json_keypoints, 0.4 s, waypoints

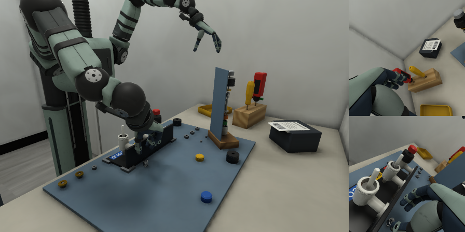R 479 -347 69, -20 7 -98, 32 95 1, 29, tips 12 18 105, 20 60 105, 5 60 105, -8 34 55. L 571 114 318, 0 0 -100, -100 0 0, 81, tips 13 10 103, 18 -89 104, 3 -89 105, -11 -90 102. Base. Camera 691 -817 352, -25 91 -34, 96 27 2
{"right": {"points": [502.4, -355.4, 186.1, 470.9, -370.1, 68.7, 486.6, -323.4, 68.9], "thumb": [12.2, 18.2, 104.7], "index": [20.1, 60.0, 105.3], "middle": [5.2, 60.1, 105.2], "ring": [-8.2, 33.6, 55.1]}, "left": {"points": [571.2, 113.9, 438.5, 520.6, 113.9, 318.6, 621.2, 114.0, 318.4], "thumb": [12.6, 10.3, 103.3], "index": [17.8, -89.0, 104.3], "middle": [3.3, -89.5, 105.3], "ring": [-10.6, -90.1, 102.1]}, "base": [0.0, 0.0, 0.000]}

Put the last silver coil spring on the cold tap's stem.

{"right": {"points": [504.6, -353.3, 161.8, 473.0, -370.9, 44.7, 484.5, -322.7, 44.9], "thumb": [12.4, 18.2, 104.7], "index": [20.1, 59.6, 105.3], "middle": [5.1, 60.2, 105.1], "ring": [-8.2, 33.6, 55.2]}, "left": {"points": [570.8, 114.3, 438.4, 520.1, 114.5, 318.6, 620.7, 114.6, 318.2]}, "base": [0.2, -0.5, 0.000]}
